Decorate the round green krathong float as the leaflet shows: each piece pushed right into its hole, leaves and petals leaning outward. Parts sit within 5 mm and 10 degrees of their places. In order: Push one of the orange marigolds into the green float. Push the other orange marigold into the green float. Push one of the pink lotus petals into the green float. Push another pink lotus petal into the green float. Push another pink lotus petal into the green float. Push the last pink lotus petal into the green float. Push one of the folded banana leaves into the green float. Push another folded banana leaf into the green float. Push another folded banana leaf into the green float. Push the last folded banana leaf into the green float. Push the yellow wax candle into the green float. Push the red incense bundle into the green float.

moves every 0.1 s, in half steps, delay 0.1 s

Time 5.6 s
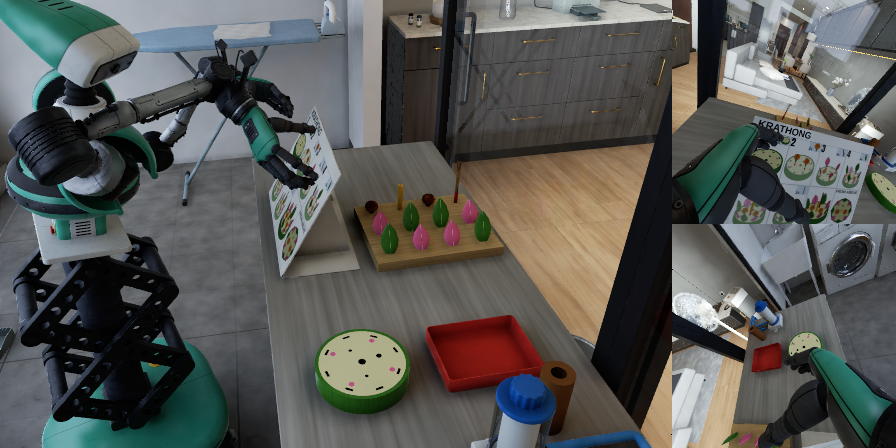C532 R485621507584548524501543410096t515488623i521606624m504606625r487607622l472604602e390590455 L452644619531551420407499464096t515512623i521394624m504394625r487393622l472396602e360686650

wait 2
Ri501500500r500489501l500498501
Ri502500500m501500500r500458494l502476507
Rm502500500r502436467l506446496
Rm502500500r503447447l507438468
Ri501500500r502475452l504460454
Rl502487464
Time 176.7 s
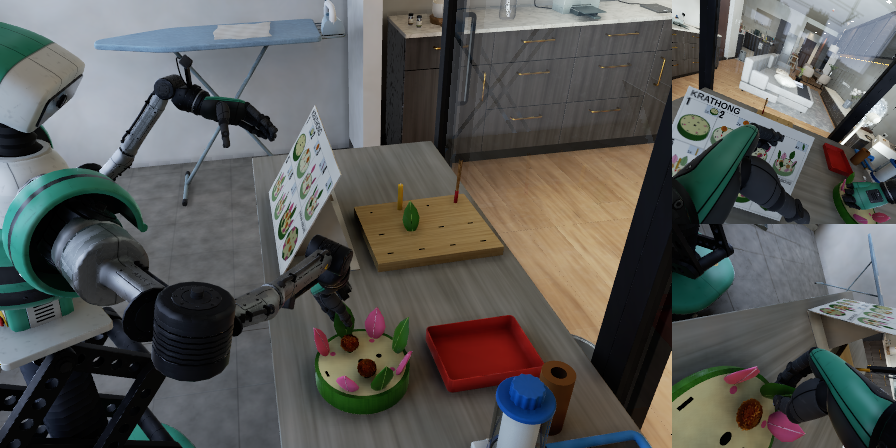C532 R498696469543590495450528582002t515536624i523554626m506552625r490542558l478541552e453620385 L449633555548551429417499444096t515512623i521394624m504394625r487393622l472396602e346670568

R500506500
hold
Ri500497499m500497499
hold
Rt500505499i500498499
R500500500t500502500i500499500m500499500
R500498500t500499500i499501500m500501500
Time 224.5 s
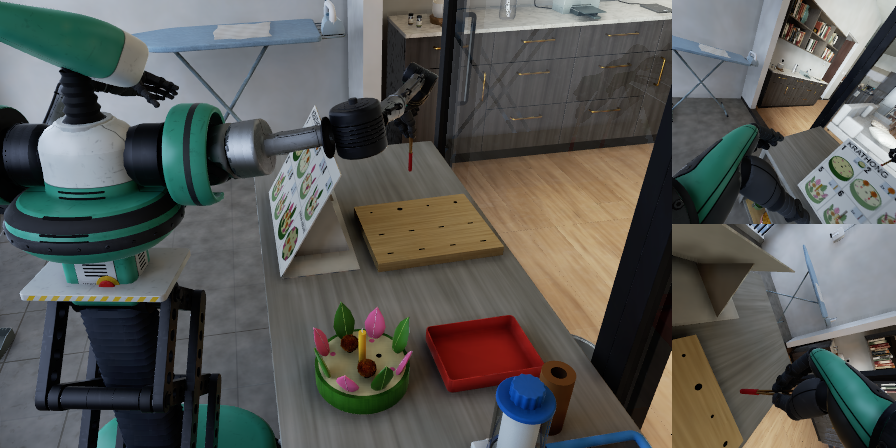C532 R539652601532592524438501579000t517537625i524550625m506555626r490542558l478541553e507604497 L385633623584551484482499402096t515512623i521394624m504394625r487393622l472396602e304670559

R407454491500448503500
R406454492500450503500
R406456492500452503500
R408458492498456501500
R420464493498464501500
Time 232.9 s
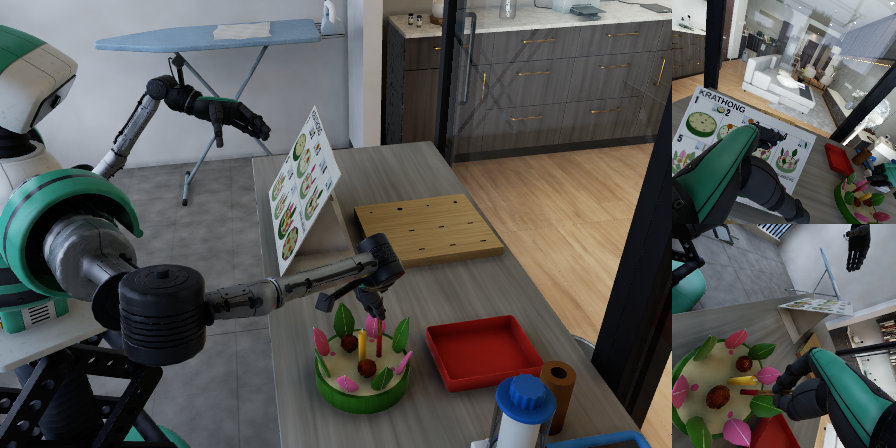C532 R513676453531594510456505590000t515537625i523549625m506556626r490542557l479541552e447609381 L445633555549551430419499442096t515512623i521394624m504394625r487393622l472396602e342670566

hold
R500506500
R500512500500500498500
R498516500
R498516500
R498516500
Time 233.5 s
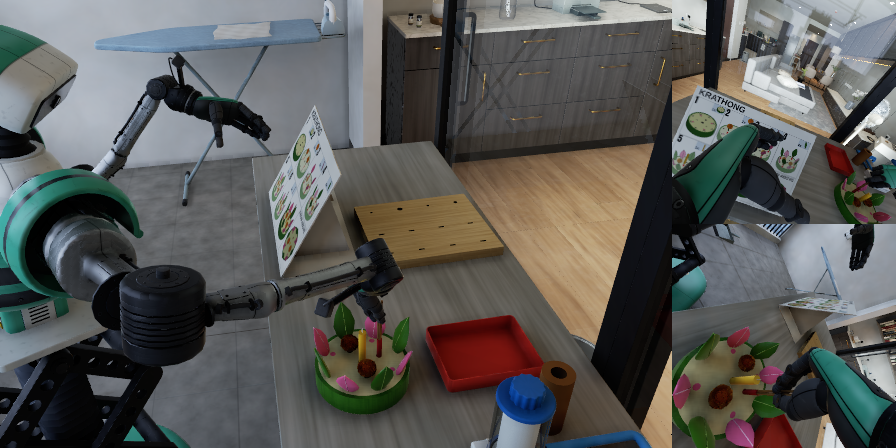C532 R513679453532594510456505590000t515537625i523549625m506556626r490542557l479541552e447610381 L445633555549551430419499442096t515512623i521394624m504394625r487393622l472396602e342670566

R500512500
R500506500
hold
hold
R500498500t500504499m500497499
R500496500t499500500i500500501m500499500
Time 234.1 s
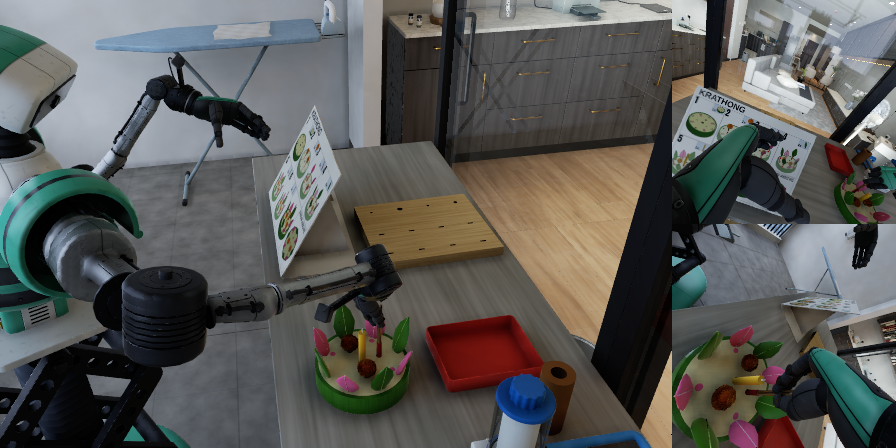C532 R513680453532594510456505590000t516537625i523549625m506556626r490542557l479541552e447610381 L445633555549551430419499442096t515512623i521394624m504394625r487393622l472396602e342670566

R500496500t500499500i500501500m500501500
R500494500t500498500i500502500m500502500
R500490500t500498499i500504500m500502499
R500486500t500497500m500503500
R500472500t500493499i500513500m500508499r500499502l500499502
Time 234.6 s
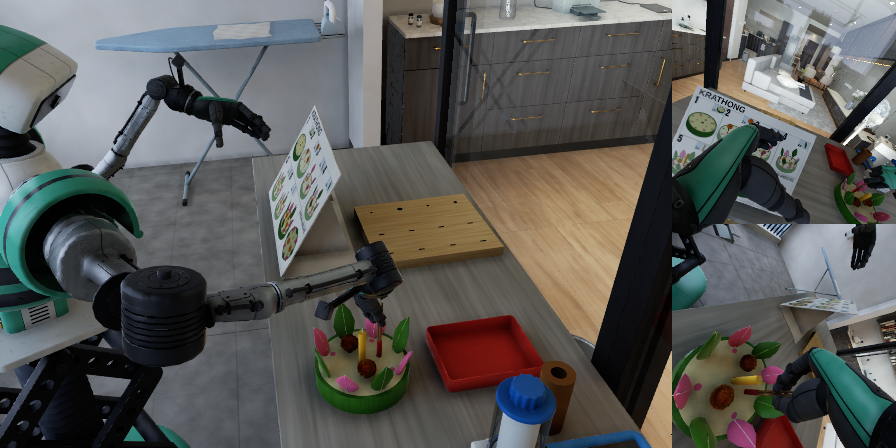C532 R513678453532594510456505590006t515534625i523552625m506558626r490542557l479541552e447610381 L445633555549551430419499442096t515512623i521394624m504394625r487393622l472396602e342670566

R498456500t500488500i500517500m500512500r500499504l500499503
R492436499500508500500t500485500i500521501m500516500l500499503
R482420498500516500500t500483500i500520501m500517500
R470420495500524500500t500482500i500519500m500518500r500500502l501498503
R458428494502530502500t500483500i500517500m500516500r500500502l501498503
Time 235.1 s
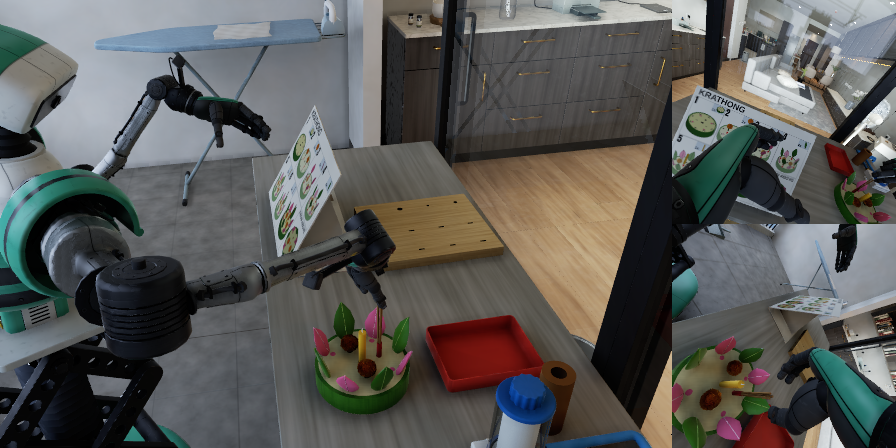C532 R510661453534594506466506594051t515514625i523579626m506581626r490541561l478540555e440602377 L445633555549551430418499442096t515512623i521394624m504394625r487393622l472396602e342670566

R448436494502532502500t500489500r500500502e435434482
R445444491500530500500r500500502l500500502
R451458492500522500500r500500502
R458472494500512502500r500500502
R478486496l500501501
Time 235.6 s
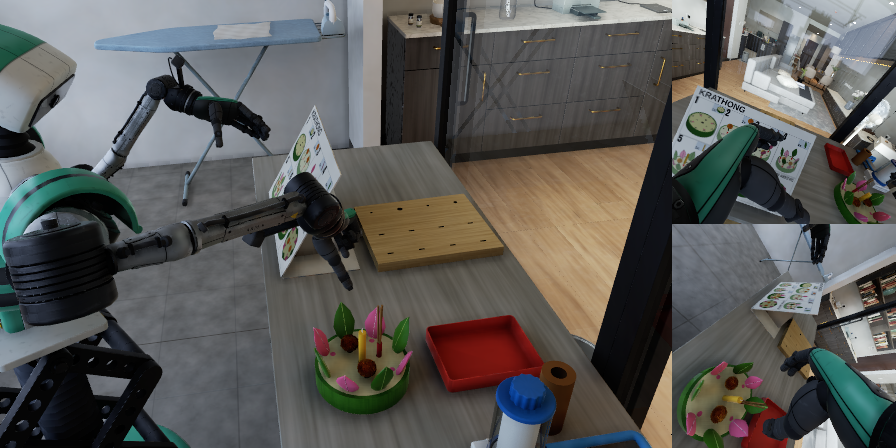C532 R497648451534594498489506599073t515503625i523590626m506591626r490541565l479539559e424588374 L444633556549551430418499442096t515512623i521394624m504394625r487393622l472396602e342670566

Rr500499501
hold
R500500500
hold
hold
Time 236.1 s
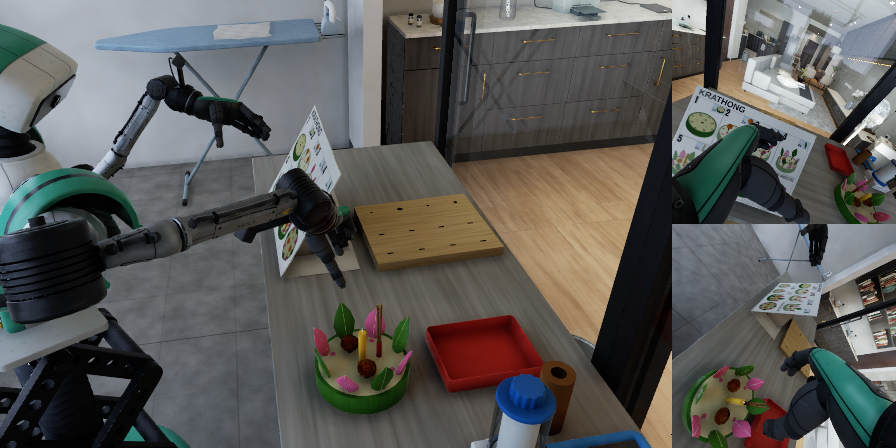C532 R496647450533594498489506599073t515502625i523590626m506591626r490540566l478539560e423588374 L445633555549551430419499442096t515512623i521394624m504394625r487393622l472396602e342670566

hold
hold
hold
hold
hold
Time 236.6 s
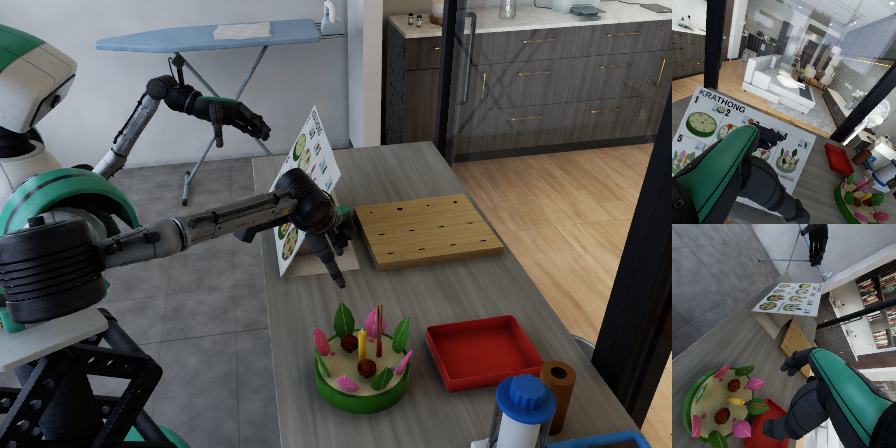C532 R496647450533594498489506599073t515502625i523590626m506591626r490540566l478539560e423588374 L445633555549551430419499442096t515512623i521394624m504394625r487393622l472396602e342670566

hold
hold
hold
hold
hold
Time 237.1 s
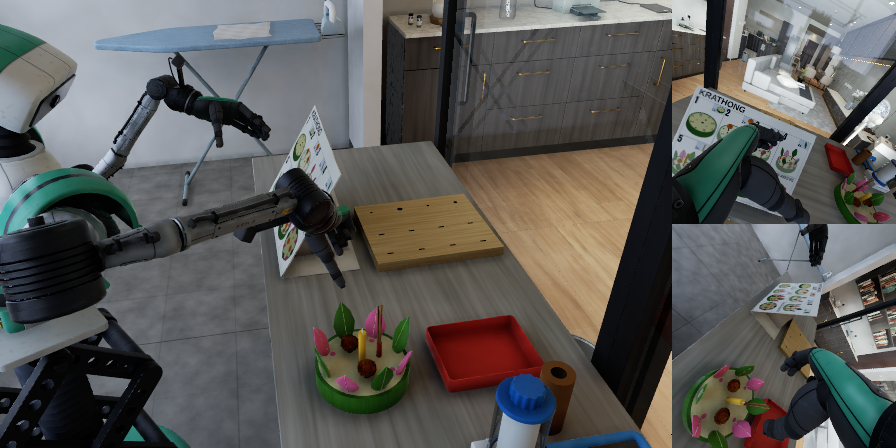C532 R496647450533594498489506599073t515502625i523590626m506591626r490540566l478539560e423588374 L445633555549551430419499442096t515512623i521394624m504394625r487393622l472396602e342670566

done
